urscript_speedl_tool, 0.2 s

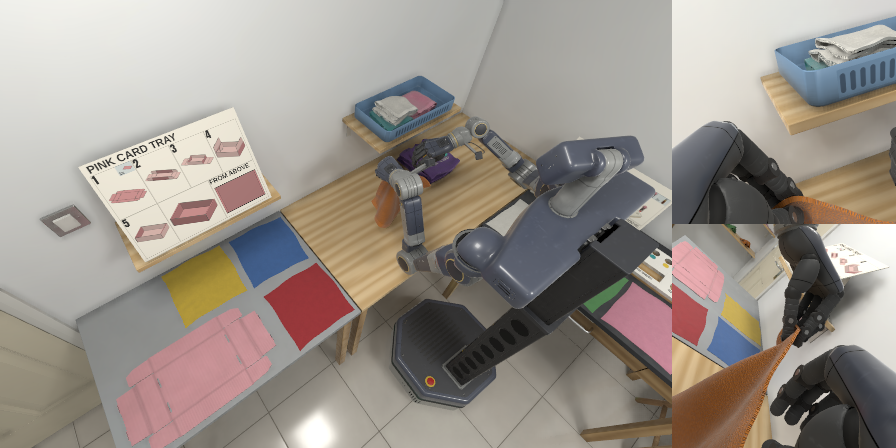R 342 914 924, -43 90 -1, -83 -40 -38, 20, tips 15 29 124, 21 64 125, 4 64 125, -12 62 121, -27 64 109. L 226 883 863, 23 85 47, 57 28 -77, 0, tips 15 -37 125, 21 -51 126, 4 -50 126, -13 -47 122, -27 -49 110. Base. Camera 1225, 2 81 58, 100 -2 0

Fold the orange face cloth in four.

speedl(in_tool([-0.003, -0.003, -0.005, 0.03, 0.03, 0.06]), a=5) # right
rq_move(181) # right
set_thumb([0.000, -0.012, -0.001]) # right
set_index([0.000, 0.012, -0.001]) # right
set_middle([0.000, 0.011, -0.001]) # right
set_ring([0.000, 0.023, -0.003]) # right
set_little([0.003, 0.017, 0.000]) # right
speedl(in_tool([-0.004, -0.002, -0.004, 0.00, 0.00, 0.00]), a=5) # left
rq_move(255) # left
set_thumb([0.000, 0.000, 0.000]) # left
set_index([0.000, 0.000, 0.000]) # left
set_middle([0.000, 0.000, 0.000]) # left
set_ring([0.000, 0.000, 0.000]) # left
set_little([0.000, 0.000, 0.000]) # left
set_base([0.000, 0.000, 0.00])
